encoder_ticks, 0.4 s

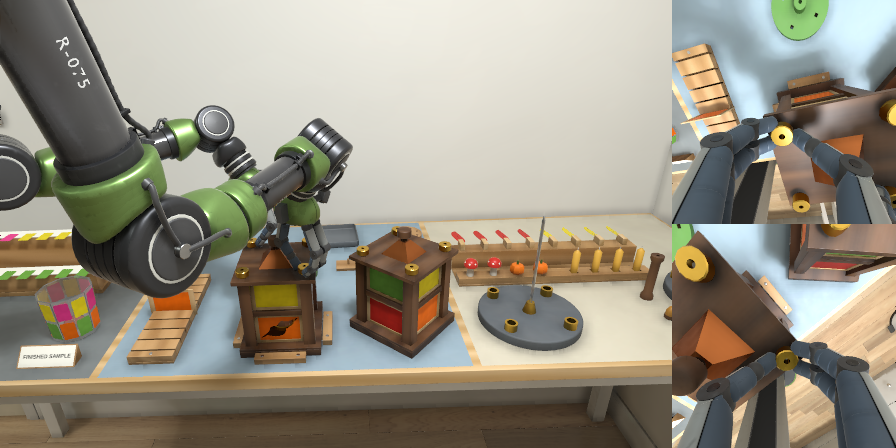R joints -10 7 90 37 -93 98, 496 -90 193, 0 -6 -100, 8 -100 6, 14, tips 0 -15 144, 12 16 146, -12 16 145. L joints -14 6 92 30 -76 124, 510 68 193, -3 5 -100, 37 -93 -6, 14, tips 0 16 144, 12 -15 146, -12 -14 146. Torso joints 843. Base. Camera -35 -636 624, 69 60 -42, 64 -77 -4
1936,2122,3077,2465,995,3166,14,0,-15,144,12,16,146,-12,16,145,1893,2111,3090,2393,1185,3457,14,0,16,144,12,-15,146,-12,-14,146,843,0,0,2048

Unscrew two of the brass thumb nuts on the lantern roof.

1927,2178,3012,2443,779,2856,0,0,11,129,12,-6,136,-12,-5,136,1851,2075,3139,2183,1334,3869,0,0,-11,130,12,8,135,-12,5,137,843,0,0,2048
